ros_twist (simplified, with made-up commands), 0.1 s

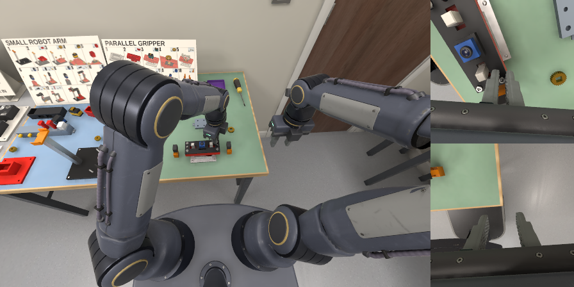R 337 -249 172, 0 0 -100, 0 -100 0, 40. L 428 -34 77, 0 0 -100, 89 -46 0, 9. Base. Head -4 58. Camera 40 -6 671, 53 -4 -85, -7 -100 0

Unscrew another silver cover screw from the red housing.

right_twist: {linear: {x: 0.000, y: 0.000, z: 0.000}, angular: {x: 0.00, y: 0.00, z: 0.00}}
right_gripper: {position: 0.040}
left_twist: {linear: {x: 0.002, y: -0.003, z: 0.001}, angular: {x: 0.00, y: 0.00, z: 0.00}}
left_gripper: {position: 0.024}
cmd_vel: {linear: {x: 0.000, y: 0.000}, angular: {z: 0.00}}
head: {pan: 0.00, tilt: 0.00}
